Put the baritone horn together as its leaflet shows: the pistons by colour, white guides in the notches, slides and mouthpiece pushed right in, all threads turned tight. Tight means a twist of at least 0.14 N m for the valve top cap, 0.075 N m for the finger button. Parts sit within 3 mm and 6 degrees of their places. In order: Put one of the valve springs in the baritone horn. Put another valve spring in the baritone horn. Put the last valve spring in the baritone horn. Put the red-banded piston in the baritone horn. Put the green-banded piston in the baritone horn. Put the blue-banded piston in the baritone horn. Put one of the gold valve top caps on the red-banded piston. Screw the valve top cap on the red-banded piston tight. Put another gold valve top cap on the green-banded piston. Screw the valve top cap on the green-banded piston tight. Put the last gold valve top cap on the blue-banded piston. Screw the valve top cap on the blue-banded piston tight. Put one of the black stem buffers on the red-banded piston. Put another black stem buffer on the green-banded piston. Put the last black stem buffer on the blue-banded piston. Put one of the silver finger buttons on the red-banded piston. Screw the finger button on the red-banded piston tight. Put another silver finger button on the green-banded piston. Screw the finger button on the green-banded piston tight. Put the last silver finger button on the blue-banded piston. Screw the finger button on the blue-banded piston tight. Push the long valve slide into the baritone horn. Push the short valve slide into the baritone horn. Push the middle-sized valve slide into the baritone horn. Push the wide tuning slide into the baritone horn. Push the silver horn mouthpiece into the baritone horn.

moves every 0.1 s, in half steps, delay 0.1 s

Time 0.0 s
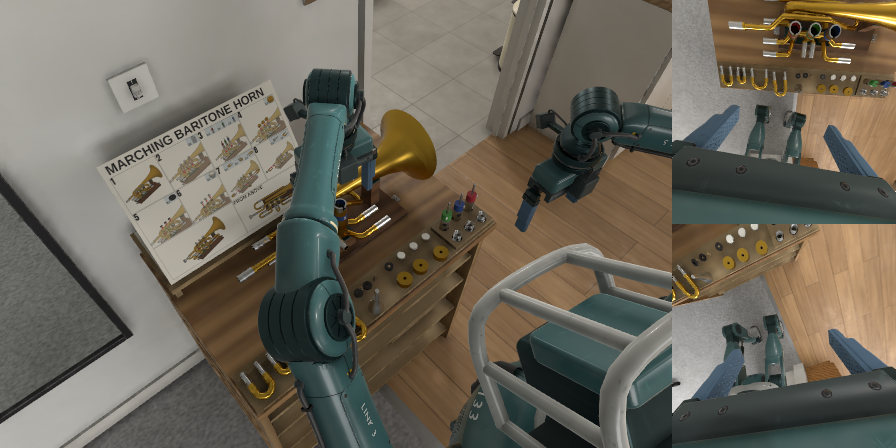C552 R586672387499600501585500552110e657629365 L495660384500600499585501552110e489622311

hold
R500494500 L500494500
R500482500e500482500 L500482500e500482500
R500464500e500464500 L500466500e500464500
R500450500e500452500 L500452500e501454501
R500448500e499454499 L500448500e503456503
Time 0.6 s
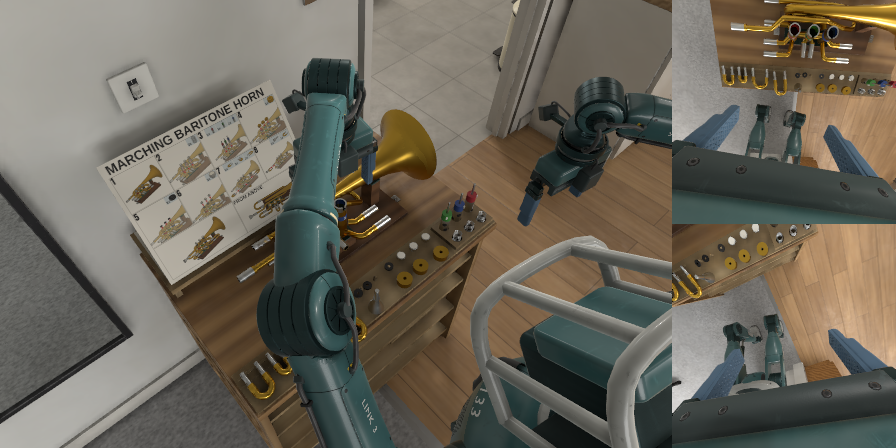C552 R586667387499600501585500552110e657625365 L495654384500600499585501552110e489618311

R500450500e499454499 L500448500e503458503
R500456500e500456500 L500456500e500458500
R500458500e500456500 L500458500e500456500
R500464500e501458501 L500464500e497456497
R500478500e503468503 L500476500e494462497
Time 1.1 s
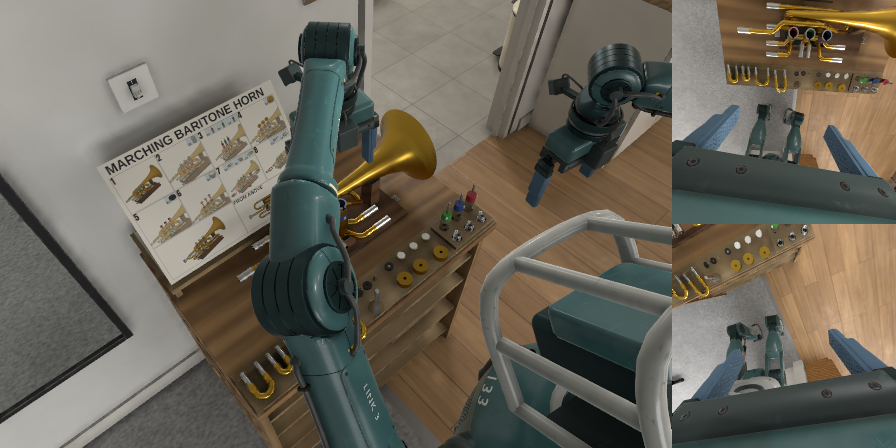C552 R586656387499600501585500552110e657613364 L496643384500600499585501552110e489607311

hold
hold
R500500500
hold
hold
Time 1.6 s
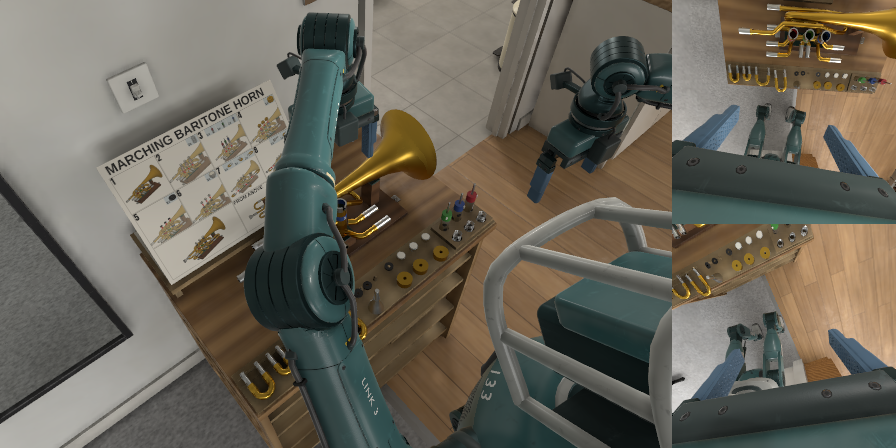C552 R586653387499600501585500552110e657609365 L495640384500600499585501552110e489602311

B502498502
B509492508
B519484516
B529477523
B535472529
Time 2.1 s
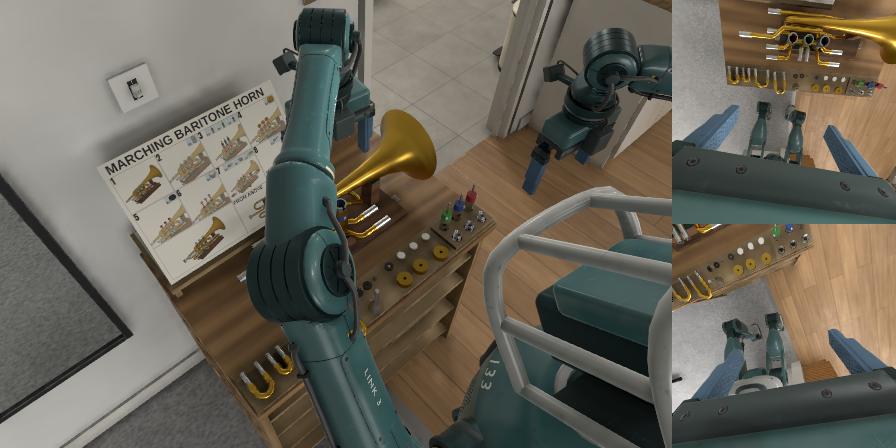C552 R583653393499600501584500555110e656609371 L494640387500600500584500555110e489602314

B539469532
B539469532
B534473528
B527478523
B518485515
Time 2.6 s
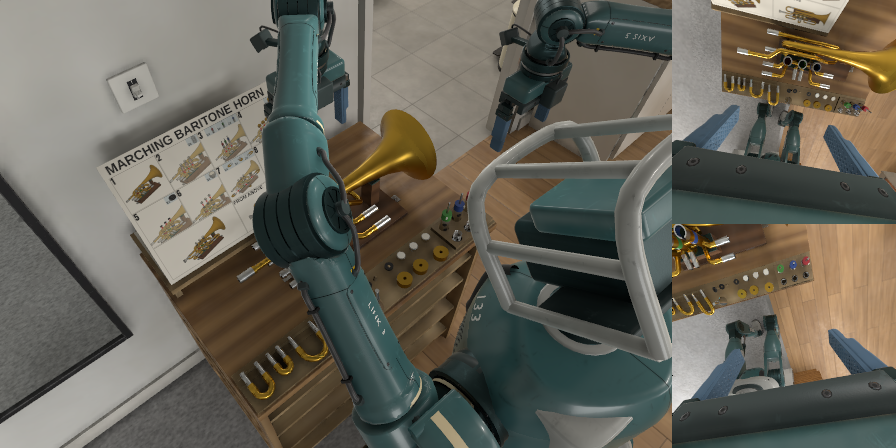C552 R574653419499600500577500563110e649609404 L485640404500600499577501563110e488602329

B509493507
hold
hold
hold
hold
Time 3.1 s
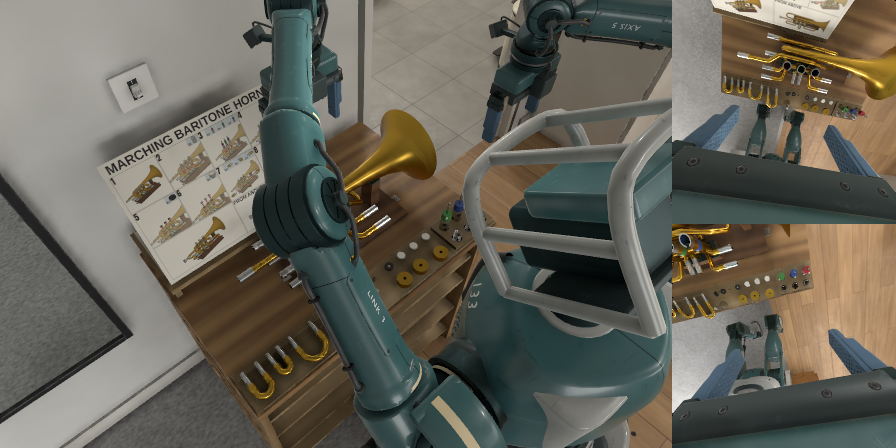C552 R572653422499600501576500565110e646609412 L483640405500600499576500565110e488602333

hold
hold
hold
R503502503
R510506510501504501500
R519510520501508501500
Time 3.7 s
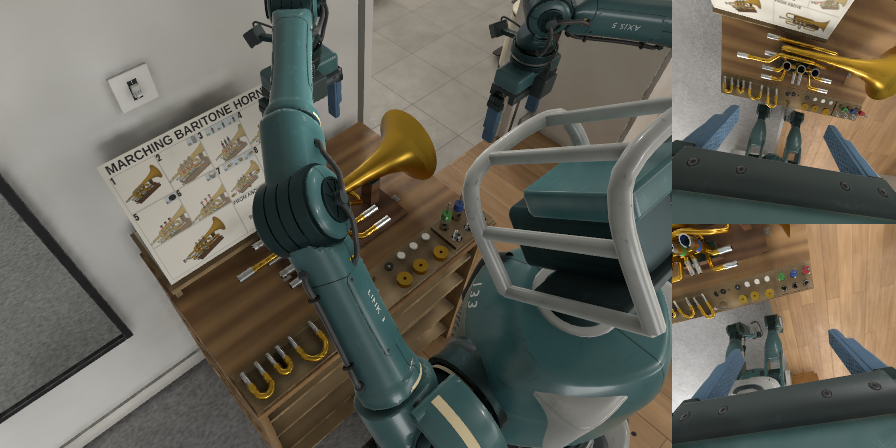C552 R572653423499600501576500565110e646610412 L483640406500600499576501565110e488602333

R529516531504512502500e526520498
R540526540504516502500e535528497
R548536546504518502500e543540499
R555546550503518503500e547554503
R556558549503518503500e547564503
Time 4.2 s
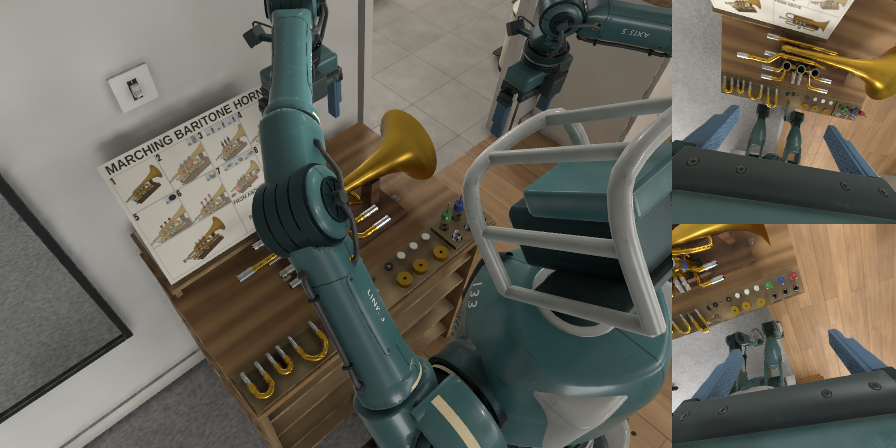C552 R580658431498600504583500555110e654616412 L483640406500600499576500565110e488602333

R554570546501518501500e544572506
R547580538501516501500e538582508
R536590530499514501500e531588512
R522596521
R504600513500502500500e509596522
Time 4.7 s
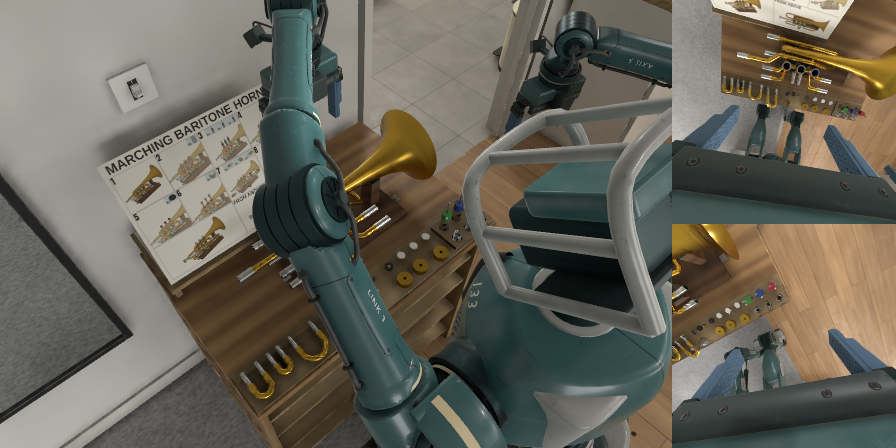C552 R593677443495600505591502542110e665637414 L484640406500600499576501565110e488602333

R487598504501498501500e496598525
R470596495501494501500e486596526
R457586489503488500500e475588532
R447576481504484502500e465578530
R437562479506482503500e455574531
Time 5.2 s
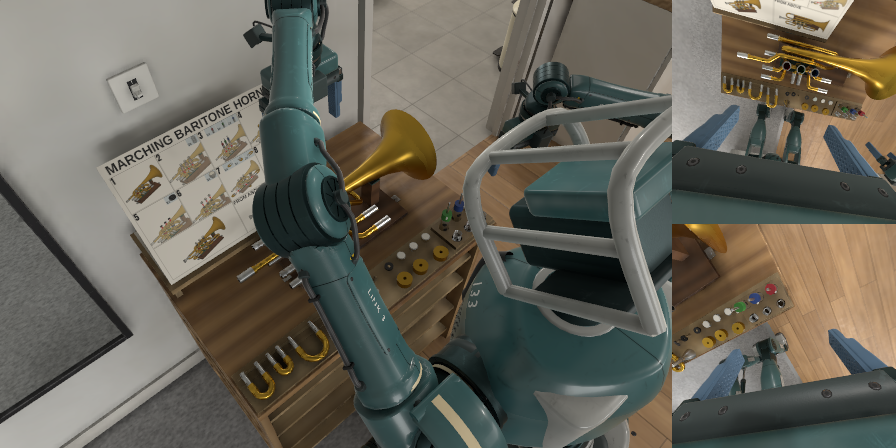C552 R589702443495600504590503544110e663661421 L484640406500600499576501565110e488602333

R437554474507482502500e455564528
R437542474508480503500e455546525
R441532475508482503500e458536523
R448524477508484503500e458530520
R460516480506486503500e467522514
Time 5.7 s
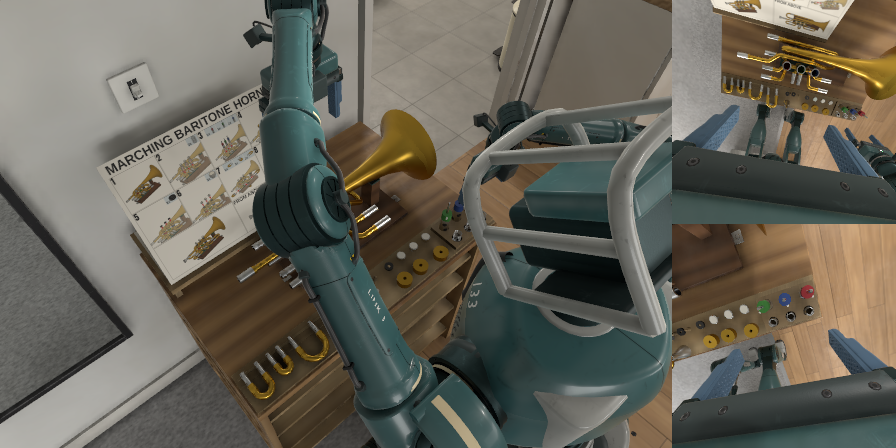C552 R573715437491599510581501559110e651676428 L484640406500600499576501565110e488602333

R471510486506490503500e478514509
R483506491504494502500
hold
R499500499
hold
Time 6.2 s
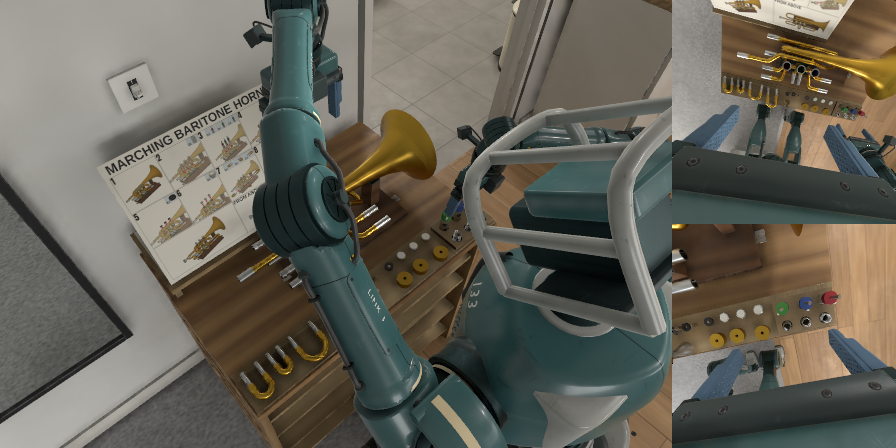C552 R566718434489598514576499565110e645680430 L484640406500600499576501565110e488602333

hold
R501526501499500501460 L490510474e471496469
R501556501499500501460 L481524447e450492437
R503584500500502500460 L472542425
R503594500500502500460 L469556420
R503592500499502501460 L466566417e432514410
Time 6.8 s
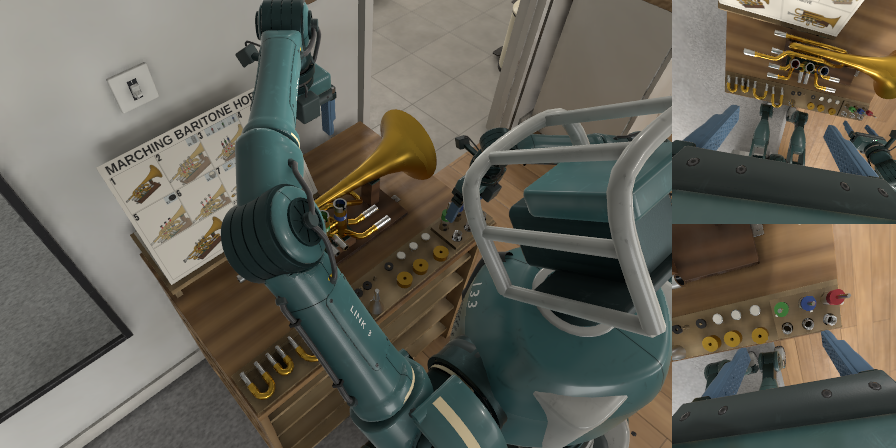C552 R567728435489599513576500565089e647682429 L480645396500600499576501565110e480601322

R500574500501500501460 L466568414500500500500
R500542500501500501466 L465570412e437536414
L468570413e441544413
R500500500500500500500 L466572414e449546416
L466570414e455552416
